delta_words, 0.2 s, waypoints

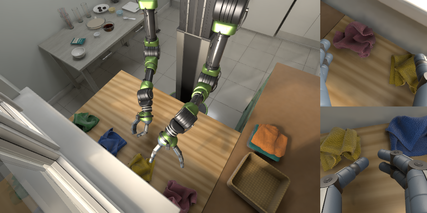R -202 912 385, -52 59 -62, -77 0 64, 14, tips 0 -16 145, 12 15 147, -12 15 146. L -24 808 192, -9 70 -71, -99 0 13, 126, tips 0 75 145, 12 -74 146, -12 -74 146. Base. Camera 1833, -6 85 53, 100 7 0

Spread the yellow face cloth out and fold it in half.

R right 21 down 15 near 19 tipnear 1 ccw 2 open 1t500500500i500500500m500501500 L right 0t500500500i500501500m500500500 B500500500
